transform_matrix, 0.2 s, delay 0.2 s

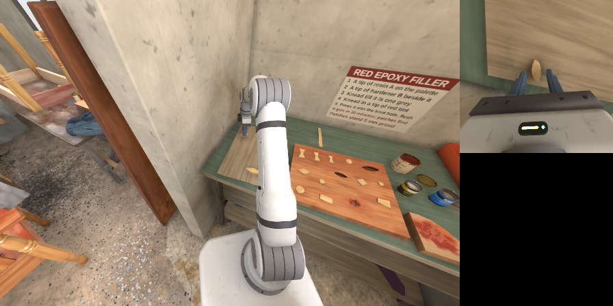R 693 -101 45, -1 0 -100, -98 19 1, 41. Base. Camera 2 134 627, 67 -14 -73, -21 -98 0
matrix: -0.190 -0.982 -0.006 0.693 -0.982 0.190 0.004 -0.101 -0.003 0.006 -1.000 0.045; gripper: 0.041
base: 0.000 0.000 0.000

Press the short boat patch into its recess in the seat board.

matrix: -0.192 -0.981 -0.007 0.693 -0.981 0.191 0.004 -0.100 -0.002 0.008 -1.000 0.031; gripper: 0.010
